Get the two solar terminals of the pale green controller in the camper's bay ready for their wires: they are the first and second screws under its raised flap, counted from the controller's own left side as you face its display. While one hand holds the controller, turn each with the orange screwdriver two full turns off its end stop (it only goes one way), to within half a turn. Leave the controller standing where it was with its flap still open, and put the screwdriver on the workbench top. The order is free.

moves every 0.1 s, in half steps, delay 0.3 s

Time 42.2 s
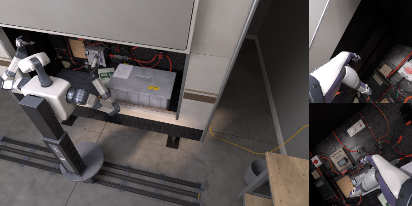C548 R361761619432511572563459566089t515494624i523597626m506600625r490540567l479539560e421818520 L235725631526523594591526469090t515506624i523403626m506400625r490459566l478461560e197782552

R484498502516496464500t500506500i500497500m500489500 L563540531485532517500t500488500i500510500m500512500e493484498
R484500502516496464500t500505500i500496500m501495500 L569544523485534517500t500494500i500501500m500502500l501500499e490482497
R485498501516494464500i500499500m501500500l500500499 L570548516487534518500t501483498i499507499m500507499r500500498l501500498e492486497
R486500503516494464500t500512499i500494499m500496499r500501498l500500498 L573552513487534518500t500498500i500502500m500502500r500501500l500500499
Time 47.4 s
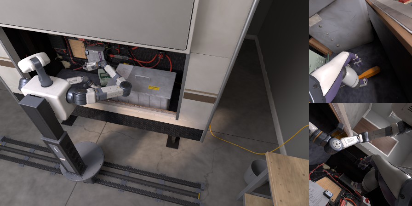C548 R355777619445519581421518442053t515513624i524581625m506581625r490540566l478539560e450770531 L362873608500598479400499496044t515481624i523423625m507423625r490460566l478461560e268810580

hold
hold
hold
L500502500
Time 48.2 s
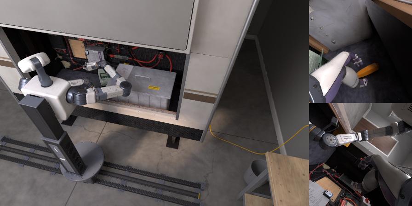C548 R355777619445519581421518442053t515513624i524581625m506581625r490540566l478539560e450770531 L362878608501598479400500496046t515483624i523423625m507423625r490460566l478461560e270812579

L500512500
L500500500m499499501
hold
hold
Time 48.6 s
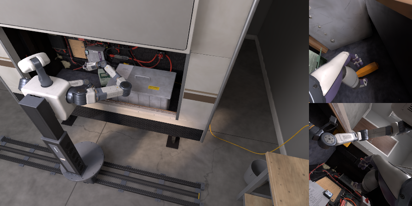C548 R355777619445519581421518442053t515513624i524581625m506581625r490540566l478539560e450770531 L363880607501598480400500496045t515483624i523423625m507424624r490460566l478461560e271812578

Lm500499501
hold
hold
Lt500496500i500505500m500504500
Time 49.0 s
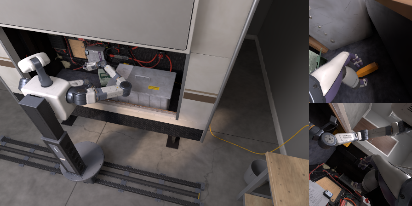C548 R355777619445519581421518442053t515513624i524581625m506581625r490540566l478539560e450770531 L363879607501598479400500496045t515483624i523423625m506423625r490460567l478461560e270812578

hold
Lt500497500i500501500m500502500r500500499
Lt500488498i500504499m500506498r500500498l501500498
Lt501480495i499509498m500510497r500500497
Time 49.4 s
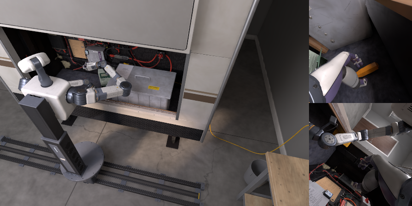C548 R355777619445519581421518442053t515513624i524581625m506581625r490540566l478539560e450770531 L363879607501598479400500496040t515480624i523427625m506425625r490460567l478461560e270812578

Lt501481495i499510498m500510497r500500497l501500497
Lt500509502i501497501m500497502r500500502l500500501
L500498500t500512503m500495502r500500502
Lt500513502i501496501m500494502r500500502
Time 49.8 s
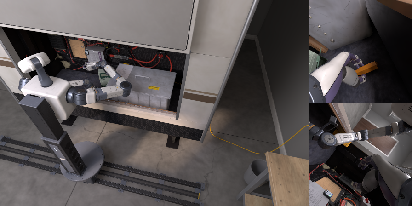C548 R355777619445519581421518442053t515513624i524581625m506581625r490540566l478539560e450770531 L362880607501598479400500496023t515469622i523431624m506432623r490460564l479461557e270812578

Lt500504501i500499501l500500501
Lt500499500m500497501
Li500501500
Lt500493499i500508499m500504500
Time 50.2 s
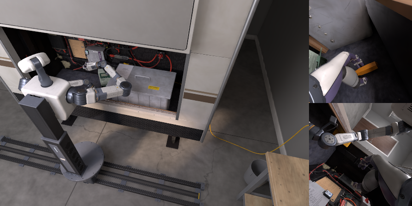C548 R355777619445519581421518442053t515513624i524581625m506581625r490540566l478539560e450770531 L362879607501598479400500496040t515482625i524427626m506427625r490460566l479461559e270812578

Lm500505500
Lt500495500i500506500m500505500
Lt500497500i500498500m500505500
Lt500502500m500505500
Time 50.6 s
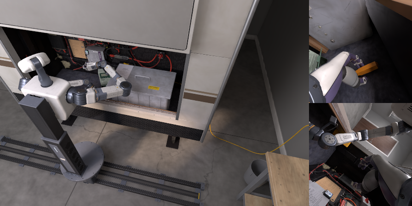C548 R355777619445519581421518442053t515513624i524581625m506581625r490540566l478539560e450770531 L362879608501598479400500496029t515475624i524433625m506430625r490460566l478461559e270812578

Lm500505500
Lt500499500i500501500m500501500
Lt501484496i499509498m499505497r500500499l500500499
Lt502470491i498515496m499511495r500500497l501500497
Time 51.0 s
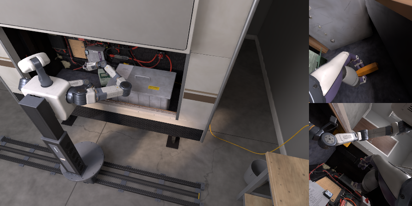C548 R355777619445519581421518442053t515513624i524581625m506581625r490540566l478539560e450770531 L362879607501598479400500496028t515476624i524431625m506435625r490460566l478461559e270812578

Lt504464485i497518494m499517492
Lt503473490i498514495m500513494r500500497l501499497
Lt502478492i498513496m500511495r500500497
Lr500500497l500500498
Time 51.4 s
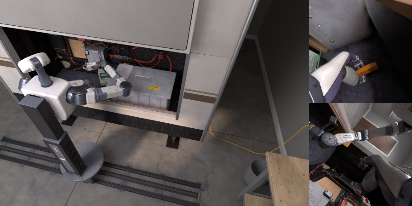C548 R355777619445519581421518442053t515513624i524581625m506581625r490540566l478539560e450770531 L362879607501598479400500496021t515470624i524434625m506436624r490460563l479461557e270812578

Lr500500497l500500498
hold
R500502500501498497500 L500492500m499511496r500499497l500499498
R506506500509492490500 L498454501498498501500
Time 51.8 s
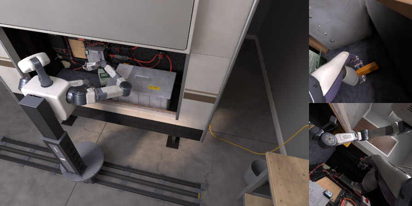C548 R355777619445519581421518442053t515513624i524581625m506581625r490540566l478539560e450770531 L362879607501598479400500496021t515471624i523434625m506436624r490460560l479460554e270812578

R512512498518486480500 L493414505496494500500
R514518497522482474500 L486404514492482501500t502476491i499514496m500512495r499499499l500499498
R514520497522480474500 L479416519487472501500t503472489i499516495m500513494
R513522499522480474500 L481430522485466501500t503469487i498517494m500515493r500499499
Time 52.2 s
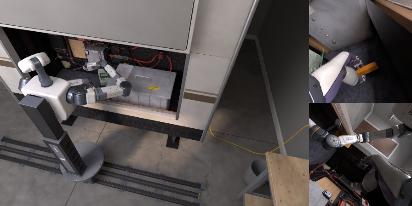C548 R356778619442518580425527440053t515513624i524581625m506581625r490540566l478539560e450770531 L362871608501598478400500494021t515471624i523434625m506437624r490459557l479459552e267810580

R513524499522480474500 L483434524483462500500t504468486i497518494m499516493r500498499
R513526499522478474500 L485436523483462500500
R515524499523478476500 L487438522485462499500
R515524501523476476500 L486438520487462501500e474480510
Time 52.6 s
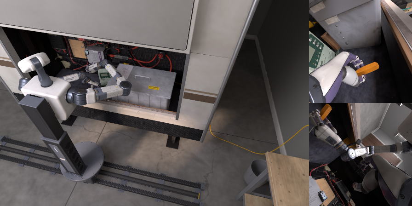C548 R359783618435517574441549436053t515513624i524581625m506581625r490540566l478539560e449769532 L358855612506595470404498472020t515470623i524434625m507436624r490458556l478458551e259807583

R515526501523476476500 L488436520487462501500e475480512
R515526501521476477500 L486436520487462501500e476482509
R515526501521476477500 L486440518487462499500e479486506
R515524501522474479500 L486438518489462498500
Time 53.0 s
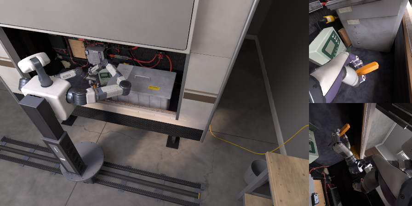C548 R361788618426517565461568438053t515513624i524581625m506581625r490540566l478539560e449769534 L356842616515592464415494448020t515470623i523434625m506436624r490457556l478458551e254803585

R517526500522474479500 L484440515489462498500
R518524502520474479500 L484440515489462500500
R520524503520474479500 L485440512489462500500
R520522503520472479500 L485440512490460497500
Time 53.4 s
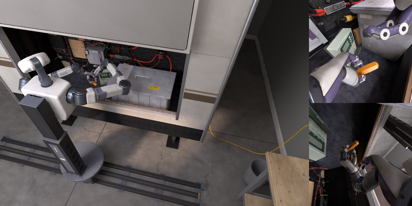C548 R364793617418519554483581445053t515513624i524581625m506581625r490540566l478539560e448769535 L353830619526589462432490428020t515470623i523434625m506436624r490457556l478458551e250801586

R522524500520472479500 L485442512492460497500
R522522500521472481500 L485444510492462497500
R524524501521470481500 L485448510492464497500
R527522503519470482500 L490466506495476498500
